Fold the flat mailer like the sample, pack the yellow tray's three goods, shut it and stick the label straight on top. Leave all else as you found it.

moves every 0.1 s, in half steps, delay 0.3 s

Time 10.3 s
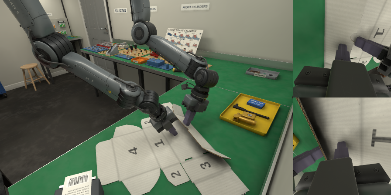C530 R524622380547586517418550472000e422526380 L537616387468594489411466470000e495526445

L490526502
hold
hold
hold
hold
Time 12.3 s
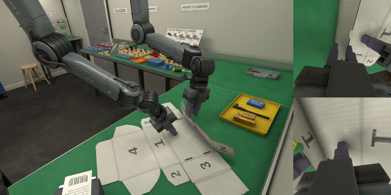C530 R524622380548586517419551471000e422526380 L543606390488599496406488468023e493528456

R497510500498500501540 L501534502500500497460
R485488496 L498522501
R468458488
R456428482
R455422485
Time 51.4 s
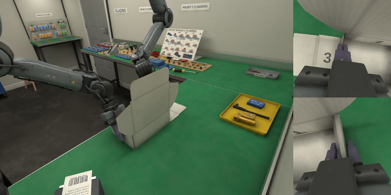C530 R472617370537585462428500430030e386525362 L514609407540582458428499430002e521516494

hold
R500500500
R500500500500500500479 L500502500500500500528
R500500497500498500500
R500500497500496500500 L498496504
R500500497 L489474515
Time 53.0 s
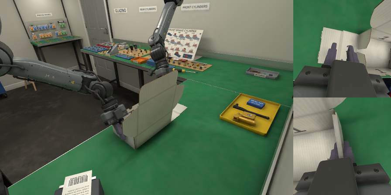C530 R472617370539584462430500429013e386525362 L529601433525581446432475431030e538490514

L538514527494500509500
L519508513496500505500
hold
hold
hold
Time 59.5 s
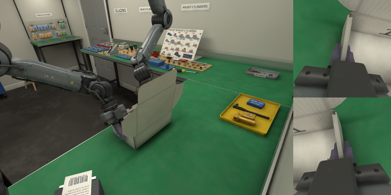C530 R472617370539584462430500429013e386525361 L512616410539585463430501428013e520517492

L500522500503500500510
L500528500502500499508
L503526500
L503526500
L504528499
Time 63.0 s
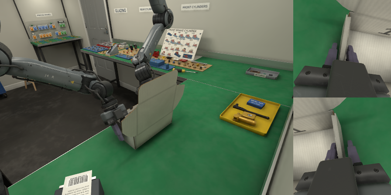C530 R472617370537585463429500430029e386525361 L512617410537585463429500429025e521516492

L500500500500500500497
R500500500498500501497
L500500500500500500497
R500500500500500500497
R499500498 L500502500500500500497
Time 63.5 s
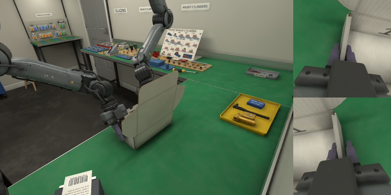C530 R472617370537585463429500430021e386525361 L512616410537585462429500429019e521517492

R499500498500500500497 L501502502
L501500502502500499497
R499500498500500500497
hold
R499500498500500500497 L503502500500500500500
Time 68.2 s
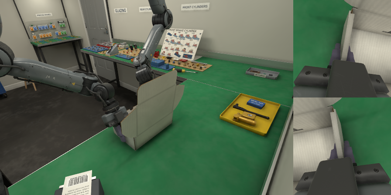C530 R472619369535586464428500430013e387525362 L512619409535587465429500429014e520517492

hold
hold
R498524501497498495507 L501524502495502493507
R500526500 L501526502
hold
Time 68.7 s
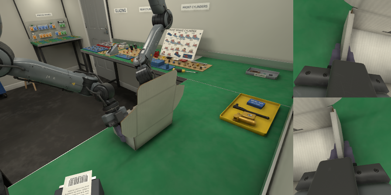C530 R472619369535586464428500430013e387525362 L512619409535587465429500429014e520517491

L501528502
R499528498
hold
R499526498
L503526500
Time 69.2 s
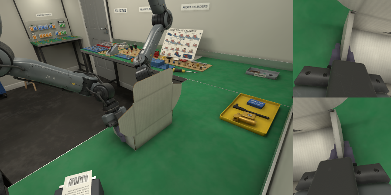C530 R472619370535586464428500430014e387525362 L512619409536586465429500429014e520517491

hold
hold
R500526497494498495510 L503526500494500495510
R500526497494498495508 L503526500494500495508
L504526499
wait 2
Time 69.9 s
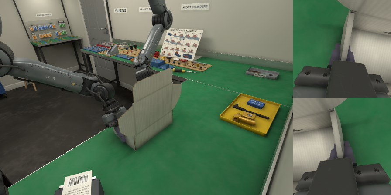C530 R472620370535587465428500430014e387525361 L512620409535587465429500429014e520517491

R501524494
hold
hold
hold
hold
hold
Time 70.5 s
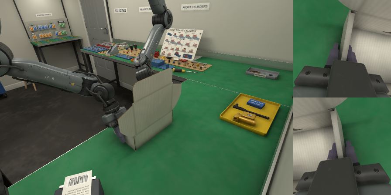C530 R472620370535587466429501430022e386525361 L512620409534587465429499429022e520517491

hold
R499524491487500499500 L504518499
R496524491484500501500 L504514499
R496524491484500501500 L504514499
R496524491484500501500 L504514499
hold
R500522493489500495513 L504514499495500493513
R503510498496500488500 L503506500e500504490
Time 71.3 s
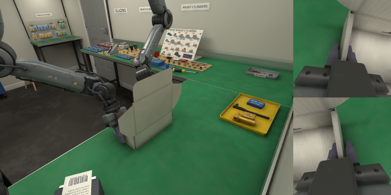C530 R472620369532587463429495429022e388525362 L512619409535587465429500429022e520517491

R506496498501502484500 L503498500e504500495
R504486499501502487500 L502490499
R503482500 L502482499
R501488502 L500486500
hold
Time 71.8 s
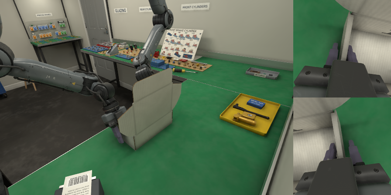C530 R472619369534587464429498430035e387525361 L513619409536586464429500429024e521517491

hold
hold
hold
hold
hold
hold
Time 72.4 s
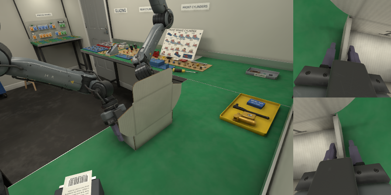C530 R472616369537585463429500430035e386525361 L513616409538585463429500429035e521517492

L500504500
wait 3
R499500498 L499502498
R496500498 L496502498 B501502500
R491502497 L491502497 B502504500
R488502496 L488502496 B503506500
R484502494 L484502494 B504508500
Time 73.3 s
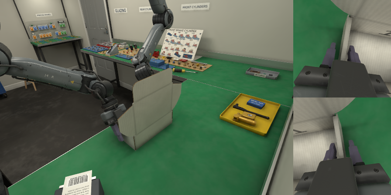C530 R472616369537585463429500430035e386525361 L512616409538585463429500429035e521517492

R480502492 L480502492 B505510500
R479500490 L478500493 B506511500
R476500490 L474500491 B506512500
R472502491e484492484 L472500488 B506512500
R470502492 L472502491 B506513500
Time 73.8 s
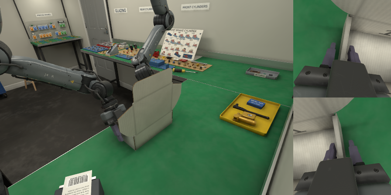C530 R472616369537585463429500430035e386523361 L513617409538585463429500429035e522518491

R473500489 L472502491 B507514500
R472500491 L473500492 B507514500
R473502489 L473500489 B507513500
R473502489 L473502489 B506512500
R477500492 L476500490 B506511500
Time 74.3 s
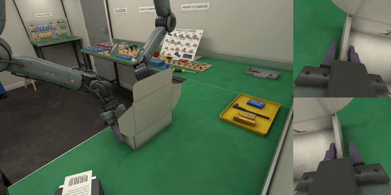C530 R472616369537585463429500430035e388521360 L513617409538585463429500429035e525521491

R478500493 L478500493e492506489 B505510500
R481500494 L481500494 B504509500
R485500496 L485500493 B503507500
R491502497 L489502498 B503505500
R495502496 L493500497
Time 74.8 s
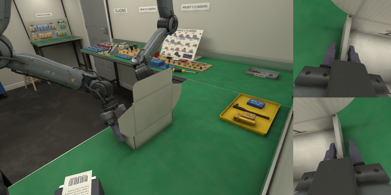C530 R472616369537585463429500430035e390518360 L512617409538585463429500429035e527523490

R498500497
hold
hold
hold
hold
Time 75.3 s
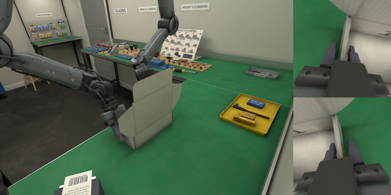C530 R472616369537585463429500430035e391517360 L512616409538585463429500429035e528524490

R500498500e496504498 L500498500e502506503
Re494512495 Le505514504
Re491518494 Le506522505
Re490522492 Le506526505
Re493522493 L500500500e506524505
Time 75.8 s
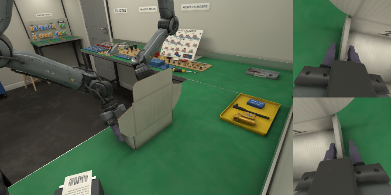C530 R472616369537585463429500430035e391518360 L512616409538585463429500429035e528524490

R500502500e495516496 L500502500e505518504
R500502500
hold
hold
hold
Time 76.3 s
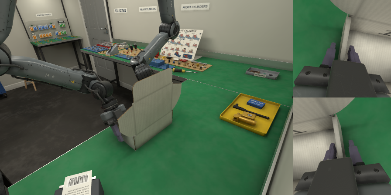C530 R472616369537585463429500430035e389523358 L512616409538585463429500429035e530530491

R500470500 L500468500
R500438500500498500500 L501432502
R498422501498486501500 L506404505
R500420500497470500500 L519394516e489488544
R495426493496458501500 L554430543504500502500e496466586
R486436490496448501525 L589474567505502504515e547440599
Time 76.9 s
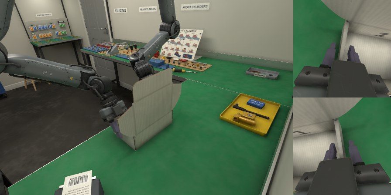C530 R472609369537585463429500429035e387521357 L512609409537585463429500429035e531530493

R480448489496444501500 L608500578506504505500
R471456479496444501500 L608508571507504507500
R464464476497448500500 L605508546507504507500e607404542
R464472476497454500500 L603506521507504507500
R468476476496456501500 L605504507509504509500
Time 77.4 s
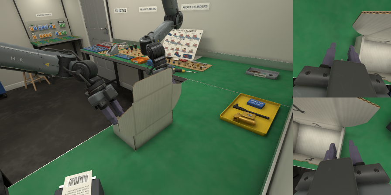C530 R469590367549585478463497407035e377506338 L530594422534587465428500430035e541517513

R468478476497454502500 L602502502509504509500
R471476472498454501500 L603502494509504509500
R481480459497452500500 L612502490509504509500
R498484452496446501500 L625502491511504509500
R519492450497444502500 L628502491511504509500
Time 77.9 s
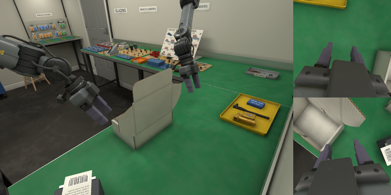C530 R460583362553585497504493400060e372480321 L556596429528591470426501433050e563497519

R530498452497446502500 L624502489510504510500
R531502461497452502500 L609502492509504509500
R525502470498460501500 L593500494509504506500
R513502484498478501500 L567500495506504505500e521504461
R504500495 L547500494505502504500
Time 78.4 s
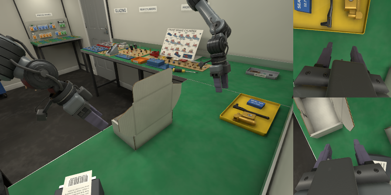C530 R460579350548585519551490415060e374468315 L589596426520595477424500435050e571496510

L524502500
hold
hold
hold
hold
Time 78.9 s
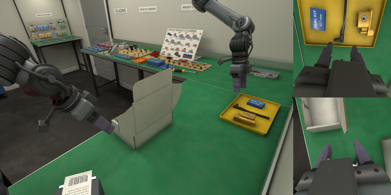C530 R464579344542586528570489429060e377471313 L610596424514597483422500437050e576498501

hold
L500498500
hold
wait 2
L511520488500502500486
L522542475
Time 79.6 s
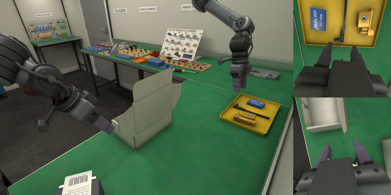C530 R464579345542586528570489429060e377471313 L610596424514597483422500438050e576498501

L526558464498502501500
L529568465499502498500
L522572475499502498500
L511568488
L505554497
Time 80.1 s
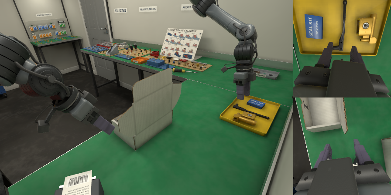C530 R464579344542586528570489429060e377471313 L615606418513597482421499439040e575503493

L502538499
L502520499
hold
hold
L501500502502500499464
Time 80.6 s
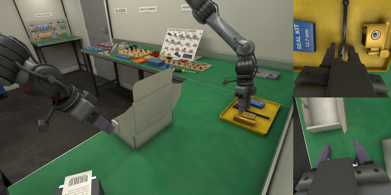C530 R464579345542586528570489429060e377471313 L617621416513597481420499439036e572510481

L500500500
hold
hold
hold
hold
hold
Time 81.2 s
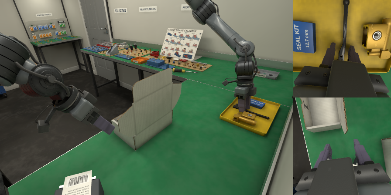C530 R464579344542586528570489429060e377471313 L617621416514597482420500439036e572511480

hold
L500496500
L500470500
L498440501
L497420502
L492412499e520462542
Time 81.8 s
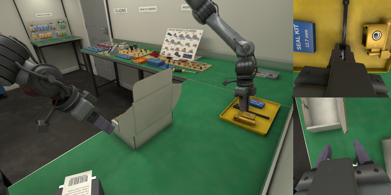C530 R464579345542586528570489429060e377471313 L617621416514597482420500439015e572511480

L485420496
L482438498
L484468499
hold
hold
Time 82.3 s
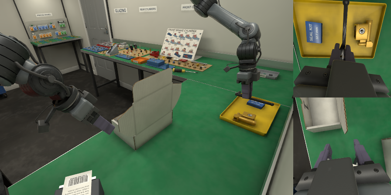C530 R464579345542586528570489429060e377471313 L616602415515597482421501439015e576502491

L502500499
hold
hold
L469500507498512501500
L433500515498528501500
L401500525500540500500
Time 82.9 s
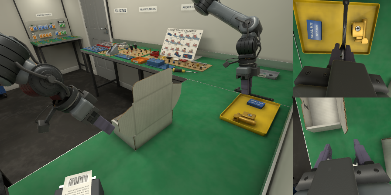C530 R464579345542586528570489429060e377471313 L613596415514597482420500439015e577501493

L380500528500548500500
L370500530500552500500
L370500530500554500500
L368500531500554500500
L369500533500552503500
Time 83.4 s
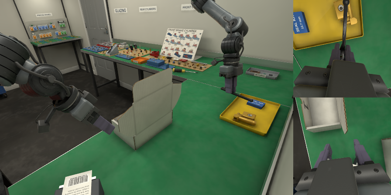C530 R464579345542586528570489429060e377471313 L593596420508597479407500464015e574498503

L369500533500552503500
L370500530500554500500
L367500519500554500500
L367498505500552500500e485530489
L373496479500552500500
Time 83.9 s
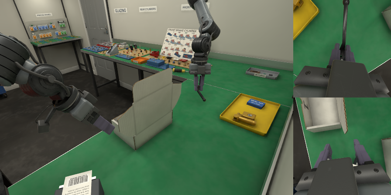C530 R464579345542586528570489429060e377471313 L556596429496597477401500515015e571494513

L379496453498552501500
L385496436501540502500
L389496429501526502500
L391498427500514500500
L396506431
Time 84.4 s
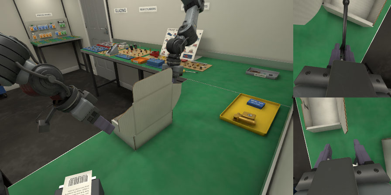C530 R464579345542586528570489429060e377471313 L524595428487597481418500557015e565506507

L417540444
L445576460e478524447
L476592480e499508460
L495590493
L503572500
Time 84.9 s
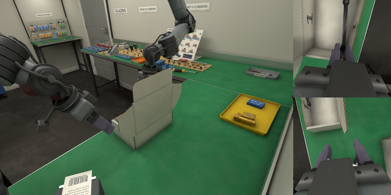C530 R464579344542586528570489429060e377471313 L492599408484597484430500571015e549526484

L506550501497500500512
L506526501
L504508502500500500500
hold
hold
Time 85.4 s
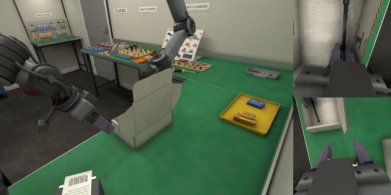C530 R464579345542586528570489429060e377471313 L488620405484597484430500571015e548528476

hold
L500496500
L500472500
L500442500
L500410500
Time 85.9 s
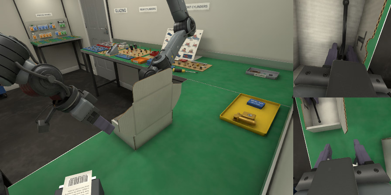C530 R464579345542586528570489429060e377471313 L489620405484597484430500571027e548528476

L505392504500498500500
L537408521500494500500e506490540
L571438538502488499540e527476552
L599472551502470499540
L608496556501452502540
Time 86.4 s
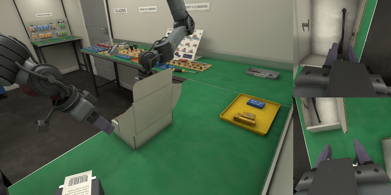C530 R464579344542586528570489429060e377471313 L490599406483597483429500570027e548527482

L610508560501446502540
L613508558500444500540
L615508554500444500540
L617506545500444500540
L620504514500444500530
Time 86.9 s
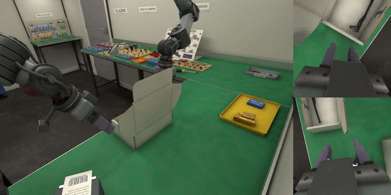C530 R464579345542586528570489429060e377471313 L518595421491597479408499539043e558513503

L621504481500444500500
L618502456500444500500
L615500449502446499500
L614500447502446499500
L614500447500444500500e512528443
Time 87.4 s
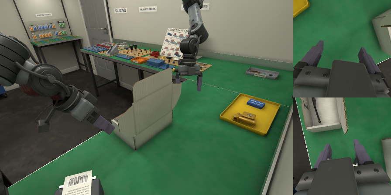C530 R464579344542586528570489429060e377471313 L551596425502597477401499486094e565501513

L613500448500446500500e513526438
L609500450502448499500
L595500458502454499500
L578500465500462500500
L559500473499470498500
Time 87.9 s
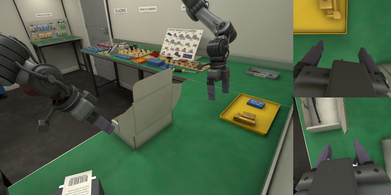C530 R464579345542586528570489429060e377471313 L580596411512597481419499442094e568508499

L541500481500480497500
L520500491502490499500
hold
hold
hold
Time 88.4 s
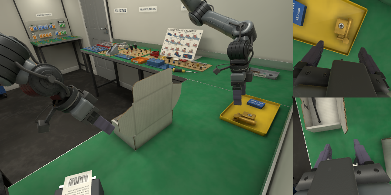C530 R464579344542586528570489429060e377471313 L600596402518597487443500418094e569513485

L516518491500500500496
L531540481
L536556475
L537568476499500498500
L527572483
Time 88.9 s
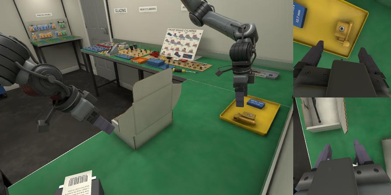C530 R464579345542586528570489429060e377471313 L603599401518598488444500417094e569513482

L516568491
L505554497
L500538500
L500520500
hold
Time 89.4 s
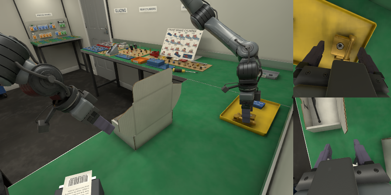C530 R464579344542586528570489429060e377471313 L610617396518597487444500417090e568516469

hold
L500500500500500500460
L500500500500500500460
L500500500500500500460
L500500500500500500460
L500500500500500500460
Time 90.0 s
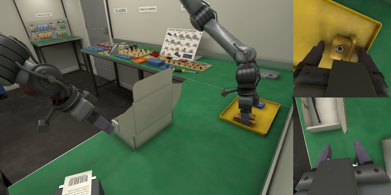C530 R464579345542586528570489429060e377471313 L610621396519597487444500417090e567517467

L500500500500500500460
L500494500500500500490
L500470500500500500490e510490518
L500442500500498500490e516486530
L498418501e516484537
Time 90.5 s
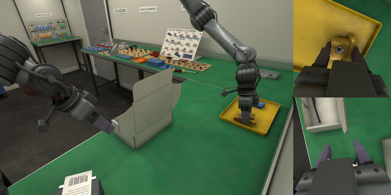C530 R464579345542586528570489429060e377471313 L610621396519597487444500417056e567517467

L491410501
L483420500
L480438499
L487466499
hold
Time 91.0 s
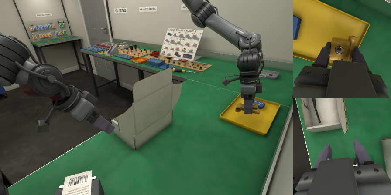C530 R464579345542586528570489429060e377471313 L609604396519597487444500417056e570513475

hold
hold
hold
L471500515500502500500
L439500531500504500500
L409502549500506500500
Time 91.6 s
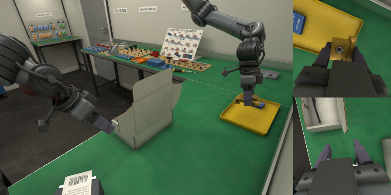C530 R464579345542586528570489429060e377471313 L606596396519597487444500417056e570513477

L394500557500506500500
L385500563500506500500e476490578
L383500562500508500500e480484573
L384500561500508503500e478482569
L383500560500506503500e477478565
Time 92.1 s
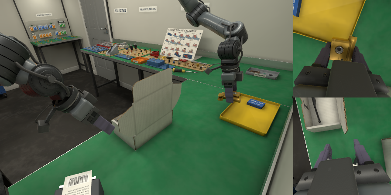C530 R464579345542586528570489429060e377471313 L588596406519597486441500419056e565514491

L383500560500506500500e482474559
L380500555500508500500e488474550
L377500530500508500500e489492522
L377498498500506500500
L384498459498506501500
